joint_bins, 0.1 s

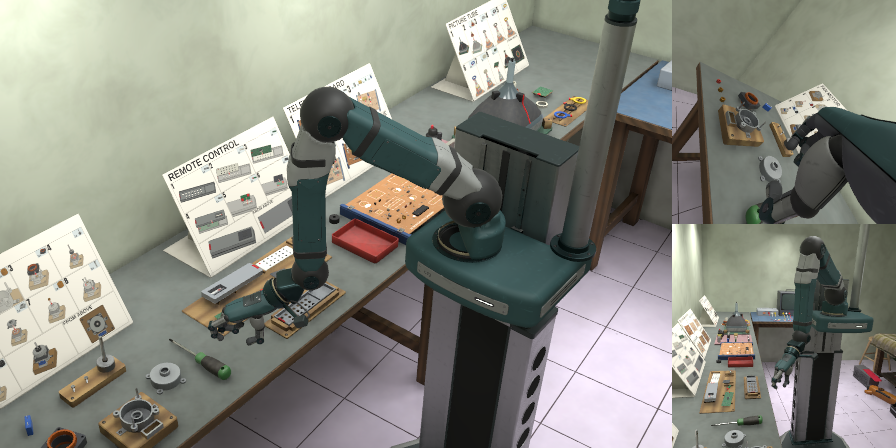R joints 45 50 131 -53 -1, 412 -330 159, 18 -20 -96, 70 -67 27, 30, tips 15 16 109, 16 78 110, 6 43 73. Torso joints 781. Base. Camera 1265 666 1369, -63 -53 -57, -65 76 1

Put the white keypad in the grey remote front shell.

142 128 122 138 128 85 128 128 128 128 128 128 128 128 128 128 128 128 128
